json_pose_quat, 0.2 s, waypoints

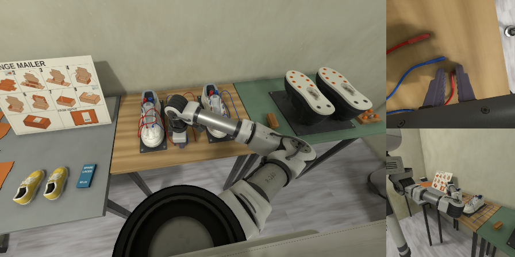R 614 -23 12, -1 -2 -100, -99 13 0, 17. Base. Head -9 54. Camera 242 -12 618, 59 -10 -80, -16 -99 0
{"arm": {"position": [0.614, -0.023, 0.012], "rotation": [0.007, 0.658, -0.753, 0.004], "gripper": 0.017}, "base": [0.000, 0.000, 0.000], "head": [-0.164, 0.935]}

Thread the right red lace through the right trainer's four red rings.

{"arm": {"position": [0.616, -0.019, 0.015], "rotation": [0.007, 0.657, -0.754, 0.006], "gripper": 0.018}, "head": [-0.157, 0.929]}
